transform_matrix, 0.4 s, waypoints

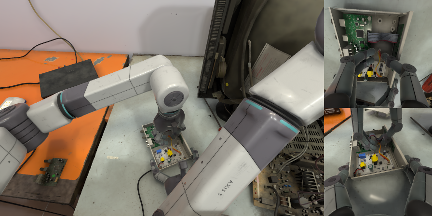R 427 12 24, 82 26 -51, 31 -95 1, 112, tips 0 -65 145, 12 63 146, -12 64 146. L 497 32 27, 0 0 -100, 47 -88 0, 13, tips 0 16 145, 12 -14 146, -12 -15 147. Camera 225 11 536, 61 9 -79, 11 -99 -3
right matrix: 0.483 0.311 0.819 0.427 0.167 -0.950 0.262 0.012 0.859 0.011 -0.511 0.024; gripper: 0.112; thumb: 0.000 -0.065 0.145; index: 0.012 0.063 0.146; middle: -0.012 0.064 0.146
left matrix: 0.883 0.470 -0.004 0.497 0.470 -0.883 -0.004 0.032 -0.006 0.002 -1.000 0.027; gripper: 0.013; thumb: 0.000 0.016 0.145; index: 0.012 -0.014 0.146; middle: -0.012 -0.015 0.147

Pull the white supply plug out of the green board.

right matrix: 0.483 0.311 0.818 0.426 0.167 -0.950 0.263 0.012 0.860 0.010 -0.511 0.023; gripper: 0.097; thumb: 0.000 -0.037 0.148; index: 0.012 0.056 0.148; middle: -0.012 0.029 0.148
left matrix: 0.883 0.470 -0.005 0.497 0.470 -0.883 -0.004 0.032 -0.006 0.001 -1.000 0.027; gripper: 0.017; thumb: 0.000 0.018 0.145; index: 0.012 -0.018 0.147
